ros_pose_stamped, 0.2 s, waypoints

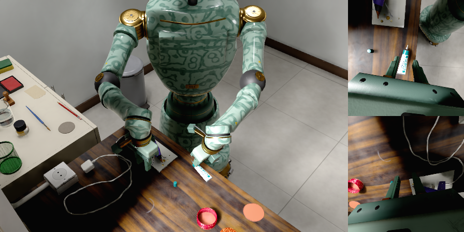R 652 -189 114, 0 -1 -100, -71 -71 1, 32. L 602 9 64, -28 -22 -94, -61 79 0, 36. Camera 1386 -71 1040, -72 -1 -69, 1 100 -3
right_pose: {position: {x: 0.6518, y: -0.1891, z: 0.1144}, orientation: {x: 0.924, y: -0.383, z: 0.001, w: 0.007}}
right_gripper: {position: 0.0320}
left_pose: {position: {x: 0.6022, y: 0.0094, z: 0.0639}, orientation: {x: 0.315, y: -0.932, z: 0.059, w: 0.168}}
left_gripper: {position: 0.0358}

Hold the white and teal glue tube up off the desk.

right_pose: {position: {x: 0.6522, y: -0.1891, z: 0.1141}, orientation: {x: 0.924, y: -0.383, z: 0.001, w: 0.007}}
left_pose: {position: {x: 0.5939, y: 0.0022, z: 0.0414}, orientation: {x: 0.316, y: -0.932, z: 0.060, w: 0.168}}
